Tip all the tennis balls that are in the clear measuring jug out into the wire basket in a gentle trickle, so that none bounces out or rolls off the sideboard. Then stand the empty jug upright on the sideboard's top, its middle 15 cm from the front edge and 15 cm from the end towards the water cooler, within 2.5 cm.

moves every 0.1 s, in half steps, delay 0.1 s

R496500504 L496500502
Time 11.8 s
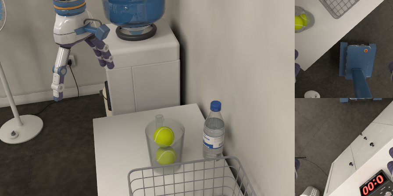C535 R393595311500600500558500581126t500425646i512574647m488574647e323520361 L458595403500600500442500418126t500575645i512426647m488426647e388520452

R496496502 L496510498498496494500
L496534492495492482500
L495552488490486475500
L493560486486484473500
L491564491482484473500
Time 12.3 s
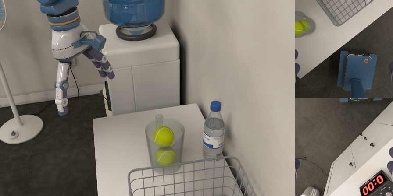C535 R393595311500600500558500581126t500425646i512574647m488574647e323520361 L458607400517598494451503413126t500575645i512426647m488426647e383518450

L492566493480484473500
L490566497478484475500
L488566499477482477500
L488560503477482479500
L484558507477482479500
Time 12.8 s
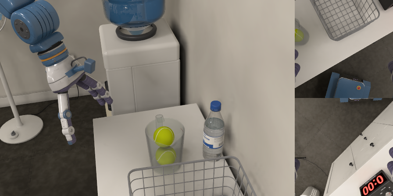C535 R393595311500600500558500581126t500425646i512574647m488574647e323520361 L457624399539590481465495406126t500575645i512426647m488426647e376518446

L489554515481480479500
L495554522479476479500
L496550528480478475500
L498546534484476473500
L503544544490474471500
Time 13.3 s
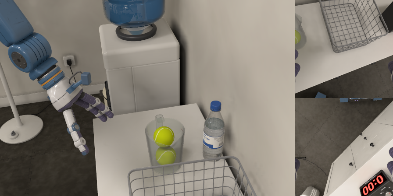C535 R393595311500600500558500581126t500425646i512574647m488574647e323520361 L459637407561576477483485403126t500575645i512426647m488426647e380522439

L511540551494472470500
L518540559498472470500
L522538565502472470500
L522538567506474470500
L522540565510476469500
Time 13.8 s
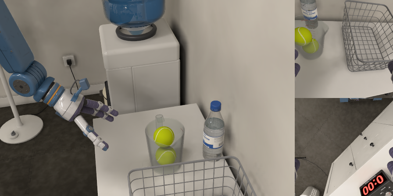C535 R393595311500600500558500581126t500425646i512574647m488574647e323520361 L465646421580560492500486401126t500575645i512426647m488426647e394532430

L520544559514478469500
L519548555516478469500
L519556551516480467500
L521564547516484467500
L518564537514490469500
